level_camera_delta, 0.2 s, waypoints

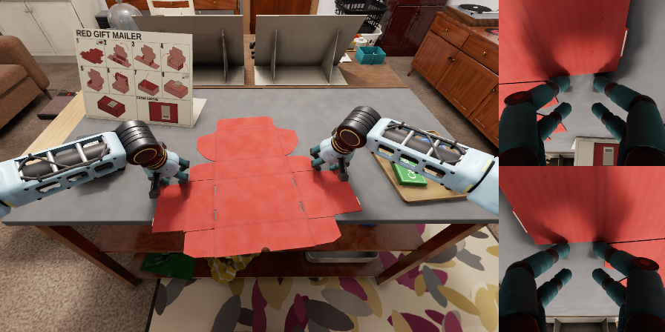R 230 509 462, 0 92 39, -100 0 -1, 25, tips 18 -21 131, 19 20 131, -19 21 131, -19 -21 131. L -220 508 413, 0 92 38, -100 0 0, 25, tips 18 21 131, 19 -21 131, -19 -21 131, -19 20 131. Base. Head 0 49. Camera 1311, 0 75 66, 100 0 0

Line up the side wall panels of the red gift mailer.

R498504450499500500501t500500501i500502501m500500500r500500500 L500504499499499500503t500501500i500499501m500499500r500500500 B500499500 E499500
